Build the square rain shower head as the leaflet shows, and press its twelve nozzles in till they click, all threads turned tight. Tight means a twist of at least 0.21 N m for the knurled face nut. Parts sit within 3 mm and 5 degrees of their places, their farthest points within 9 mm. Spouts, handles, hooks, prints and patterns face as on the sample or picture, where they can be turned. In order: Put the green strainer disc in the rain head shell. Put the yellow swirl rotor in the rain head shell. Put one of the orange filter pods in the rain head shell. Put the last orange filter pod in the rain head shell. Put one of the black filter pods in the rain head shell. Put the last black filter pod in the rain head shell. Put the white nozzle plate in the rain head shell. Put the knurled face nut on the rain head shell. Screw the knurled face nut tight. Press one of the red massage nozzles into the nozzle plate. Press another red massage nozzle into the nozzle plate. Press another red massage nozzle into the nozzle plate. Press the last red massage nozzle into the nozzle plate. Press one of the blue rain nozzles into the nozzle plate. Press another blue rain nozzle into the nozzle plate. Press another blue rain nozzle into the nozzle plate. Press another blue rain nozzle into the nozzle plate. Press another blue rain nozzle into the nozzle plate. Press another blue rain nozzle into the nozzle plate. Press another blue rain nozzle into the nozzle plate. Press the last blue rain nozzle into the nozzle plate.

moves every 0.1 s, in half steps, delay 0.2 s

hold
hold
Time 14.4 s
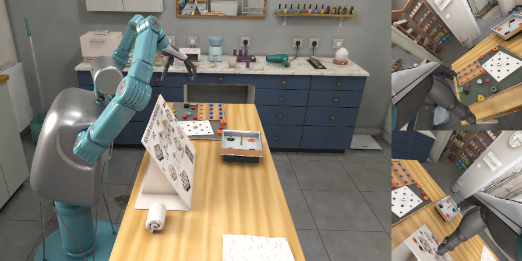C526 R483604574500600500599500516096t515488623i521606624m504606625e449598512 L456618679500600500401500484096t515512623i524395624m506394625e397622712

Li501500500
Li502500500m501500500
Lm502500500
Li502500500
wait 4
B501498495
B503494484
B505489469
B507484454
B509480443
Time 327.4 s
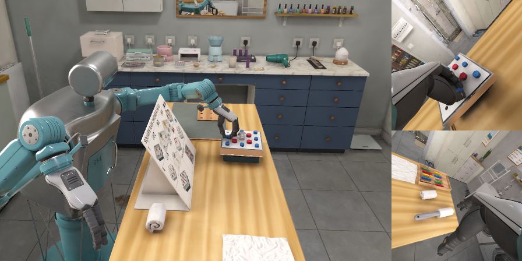C526 R440631393500600500570500428096t515488623i521606624m504606625e370632416 L535669578501600500403501523008t517464624i523441625m506440625e478645645

L500492500t499485495
L500486500t499490497i499504499m500506498
L498482501
L490492503
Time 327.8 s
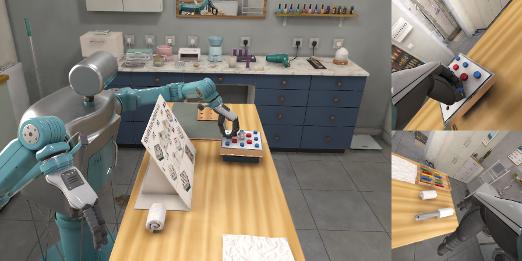C526 R440631393500600500570500428096t515488623i521606624m504606625e370632416 L535668578500600500403500523009t517464624i524440625m506440625e478645645

L481502506
L485508506
L495510503
L500510500
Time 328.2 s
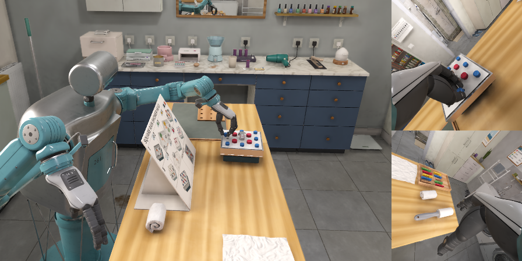C526 R440631393500600500570500428096t515488623i521606624m504606625e370632416 L532667579500600500403500523010t517465624i524440625m507439625e477644646

Lt500492498i499503499m500505498
L500502500t500497499i500501499m500502499
Lt500501500i500499500m500499500e499494503
Lt500501500m500498500
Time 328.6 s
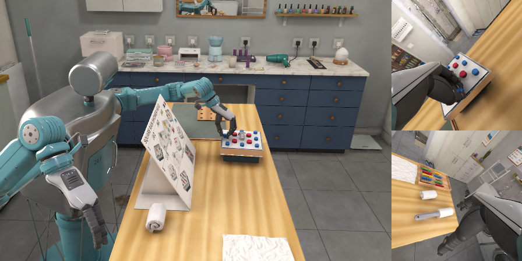C526 R440631393500600500570500428096t515488623i521606624m504606625e370632416 L532668579500600500403500523010t517465624i524440625m507439625e477645646

Lt500502500i500498500m500498500
Lt500502500i500497500m500498500
Lt500505500i500495500m500495500
L500496500t499505500i500497500m500497500
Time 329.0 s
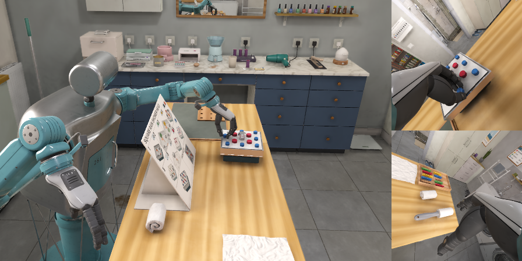C526 R440631393500600500570500428096t515488623i521606624m504606625e370632416 L532668579500600500403500523014t517467625i524438625m507437625e477644647

L500490500i500498500
Lt498502500
L500496500500502500500
L500500500
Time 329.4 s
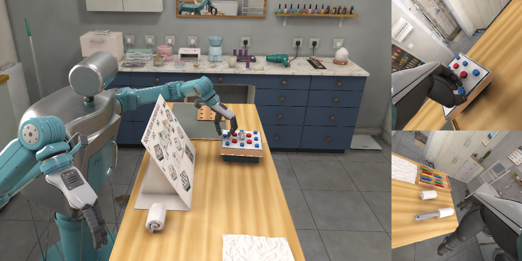C526 R440631393500600500570500428096t515488623i521606624m504606625e370632416 L532667579500600500403500523023t516472625i524434625m507434626e477644646

hold
hold
L500494500
L500484500
L502474499500504500500
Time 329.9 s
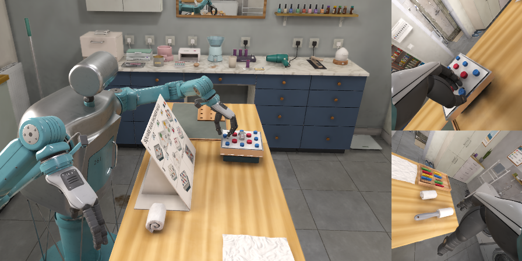C526 R440631393500600500570500428096t515488623i521606624m504606625e370632416 L532667579500600500403500524023t515472625i524434625m507434626e477643646

L502472499
L502484499500504500500
L500500500
hold
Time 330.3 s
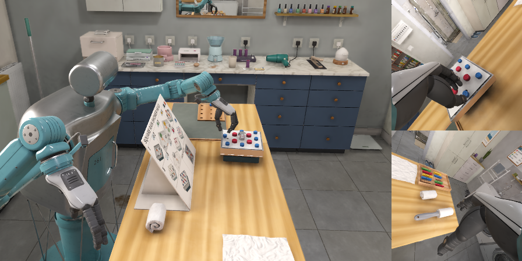C526 R440631393500600500570500428096t515488623i521606624m504606625e370632416 L532661579500600500403500526023t515472625i524434625m507434626e477642646

hold
hold
L500508500
L498516501
L498522501
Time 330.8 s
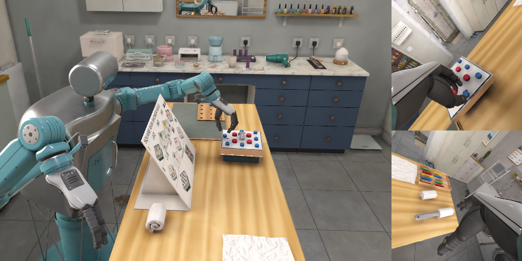C526 R440631393500600500570500428096t515488623i521606624m504606625e370632416 L532662579500600500404500527023t515472625i524434625m507434626e477642646

L500524500t500496500i500502500m500503500
L501520497t500494500i500505500m500506500
L500512500
L500506500t500495500i500505500m500506500
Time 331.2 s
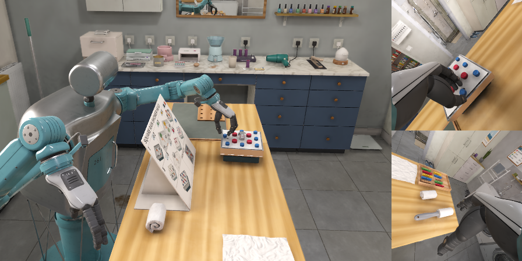C526 R440631393500600500570500428096t515488623i521606624m504606625e370632416 L532666579500600500404500527022t515472625i524435625m507434626e477644647

Li500505500m500503500
Lt500500499i500505500m500500499
Lt500496499i499501500m500502499
Lt500492498i499501499m499504499
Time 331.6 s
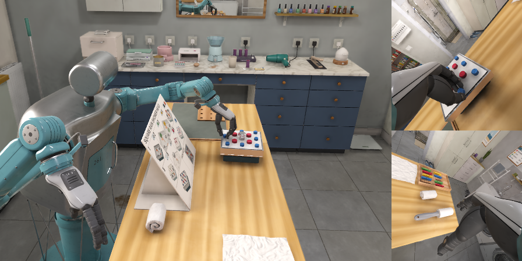C526 R440631393500600500570500428096t515488623i521606624m504606625e370632416 L532668579500600500404500527012t515467625i524440626m507440626e477644647

Lt501490498i499502499m499505499
L500496500
L500490500500498500500i499504499m500505498
L500476500500494500500
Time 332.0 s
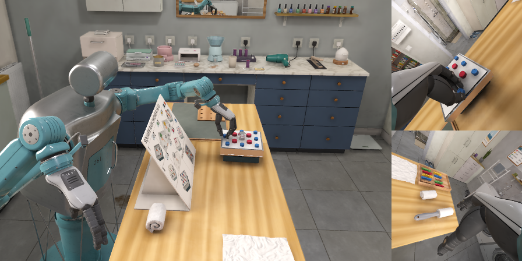C526 R440631393500600500570500428096t515488623i521606624m504606625e370632416 L532668579500600500404500527011t515466625i524440626m506440626e477644647

L502464499500488500500
L511464496500484500500t500491497
L521474493500482500500
L517500493500484500500
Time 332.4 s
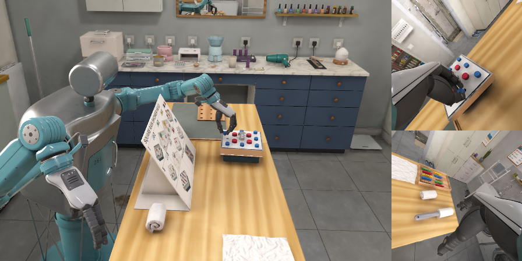C526 R440631393500600500570500428096t515488623i521606624m504606625e370632416 L532663579500600500403500522010t515466625i524440626m506440626e478642645

L506524499500488500500m500506497
L501528502500492500500t500490497i499505498e498504504
L500516500
L499506498
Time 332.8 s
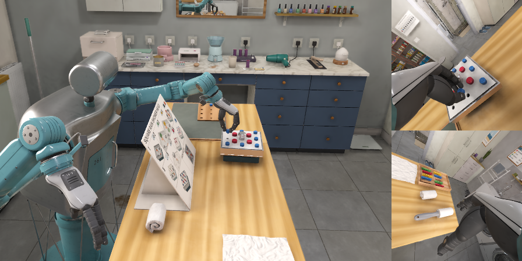C526 R440631393500600500570500428096t515488623i521606624m504606625e370632416 L535662578500600500401500511010t515466624i524440626m506440626e480642641

hold
hold
Lt501489497
hold
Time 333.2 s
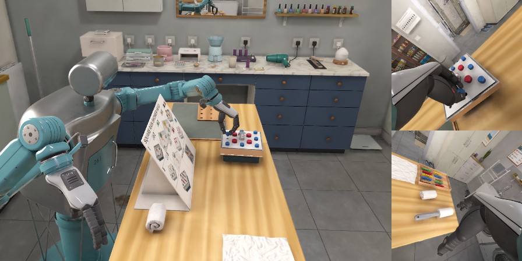C526 R440631393500600500570500428096t515488623i521606624m504606625e370632416 L535665578500600500400500509010t515466625i523441625m507441625e479642642

L500504500t501486495i499506498m499507497
L501514502t501485495m499508497
L501520502
L500518500
L500514500
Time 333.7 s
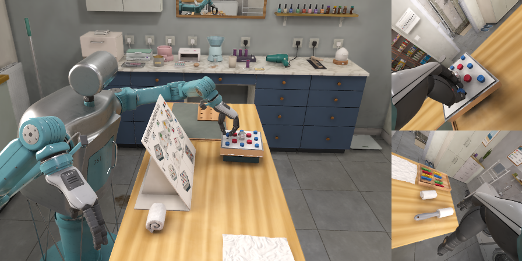C526 R440631393500600500570500428096t515488623i521606624m504606625e370632416 L535667578500600500400500510009t515465624i524441625m506441625e479642642

hold
hold
hold
L500510500t501479492i498510496m500511495
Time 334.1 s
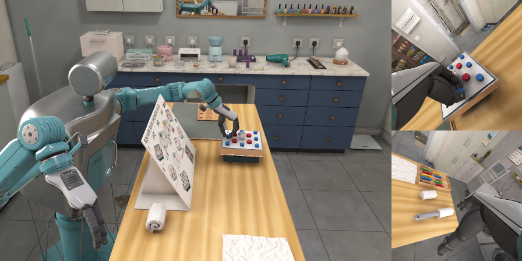C526 R440631393500600500570500428096t515488623i521606624m504606625e370632416 L535668578500600500400500510009t515465624i524441625m506441626e479643643

L500514500t502475490i498512495m500513494
L500520500
L499528503501502502500i498511496
L499536503501514502500
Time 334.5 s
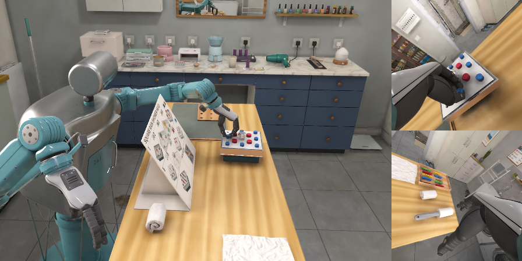C526 R440631393500600500570500428096t515488623i521606624m504606625e370632416 L535668578501600500400501510009t515465624i524442625m507441625e479644643

L499542503501526502500
L500540504502522503500
hold
hold
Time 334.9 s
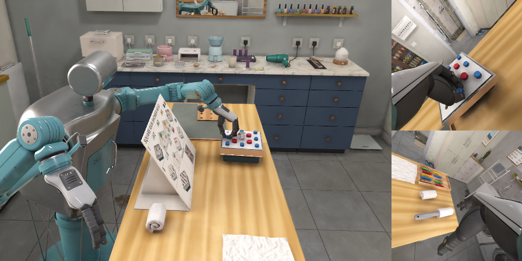C526 R439631393500600500570500428096t515488623i521606624m504606625e370632416 L535670578502600499402503521008t515465624i524442625m507441625e477645645

hold
L499538503502512503500t502474490
L499540503502522503500t502474489
L500540504503518505500t502474489
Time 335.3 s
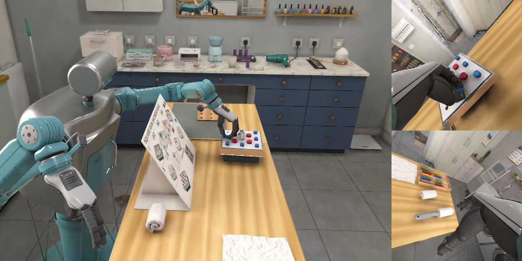C526 R439631393500600500570500428096t515488623i521606624m504606625e370632416 L535670578502600499403502524008t516465624i524442625m507441625e477645646

L501540502
L501540502
hold
hold
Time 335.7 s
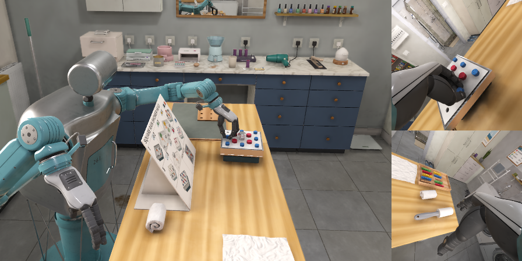C526 R439631393500600500570500428096t515488623i521606624m504606625e370632416 L535670578502600499406502533008t518464624i524441625m507441625e476645647

L500520500t500478491i498511496m499511495
L500504500t500480493i498510497m499510496
L500500500t500481493i498509497m499509496
L500498500t500486496i499506498m499507498
L500498500t500495499i500502499m500503499
Lt500501500i500500499m500500499
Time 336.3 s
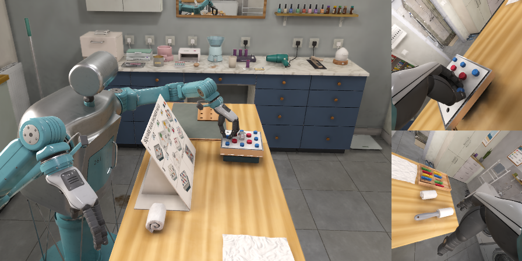C526 R440631393500600500570500428096t515488623i521606624m504606625e370632416 L535669578500600500406500533009t517465624i524441625m507441625e477645646

L500498500i500499499m500499499
Lt500501499i500498500m500498499
L500498500t500502499i500498500m500498500
L500498500t500504499i500496500m501496500
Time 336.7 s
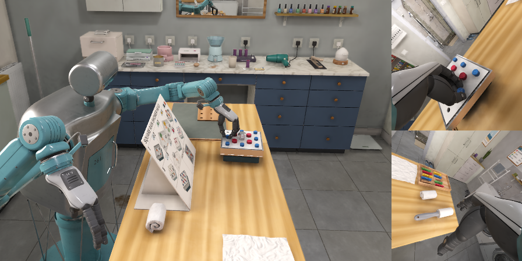C526 R440631393500600500570500428096t515488623i521606624m504606625e370632416 L535669579500600500406500533012t517467625i524439625m507440625e477645646

hold
Lt500502500i500498500
Lt499501501m499499501
Lt498501501
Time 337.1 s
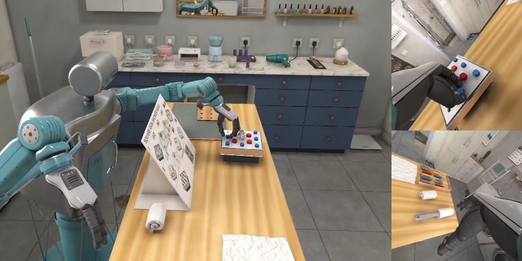C526 R440631393500600500570500428096t515488623i521606624m504606625e370632416 L535668579500600500406500533019t517470623i524436625m507436625e477645646

hold
L500500500500492500500t499500500i499499501m500501500
L500500500500480500500t500495499i499501500m500503499
L499500498500470500500t499498500m500501500
L499500498500466500500t500497499m500502499
